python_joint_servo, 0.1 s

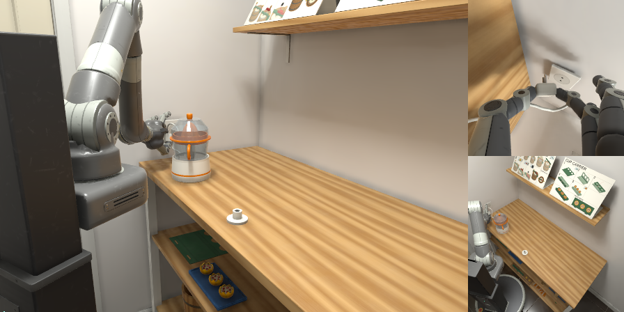R joints -26 40 9 124 39 -70 -11, 669 308 115, 92 26 -29, 17 39 90, 34, tips 0 -29 175, 30 95 176, 0 28 178, -30 95 176. Torso joints 761. Camera -436 -673 434, 83 49 -26, 51 -86 1
arm.servo_j([-0.450, 0.695, 0.149, 2.168, 0.689, -1.221, -0.193])
arm.gripper.move(0.034)
arm.move_thumb(0.000, -0.029, 0.175)
arm.move_index(0.030, 0.095, 0.176)
arm.move_middle(0.000, 0.028, 0.178)
arm.move_ring(-0.030, 0.095, 0.176)
torso.move(0.761)

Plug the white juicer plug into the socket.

arm.servo_j([-0.459, 0.779, 0.160, 2.111, 0.805, -1.419, -0.061])
arm.gripper.move(0.019)
arm.move_thumb(0.000, 0.001, 0.162)
arm.move_middle(0.000, -0.020, 0.153)
